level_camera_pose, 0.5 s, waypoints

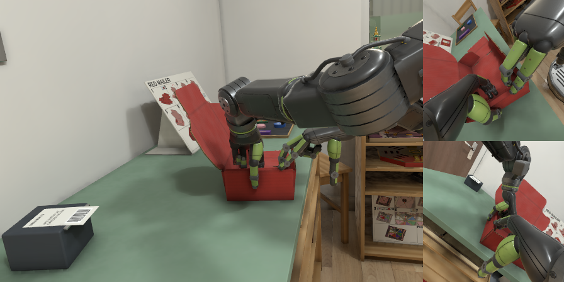R 190 290 757, -36 93 4, -92 -36 17, 96, tips 15 -12 123, 25 108 123, 7 106 125, -10 40 66, -22 39 60. L 75 306 783, -2 99 -15, -19 -15 -97, 29, tips 15 -25 124, 23 -69 125, 6 -69 126, -10 -40 66, -21 -39 60. Base. Camera 1132, -2 25 97, 100 10 0
R548572439464593504408464517096t500500500i500500500m500500500r500500500l500500500 L519576446498599485481485403029t500500500i500500500m500500500r500500500l500500500 B500500500

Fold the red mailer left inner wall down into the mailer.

R548574440469595504407469518090i497491502 L518575445500600495480495402019t501491498i500505499m500506498r500500499l500500499
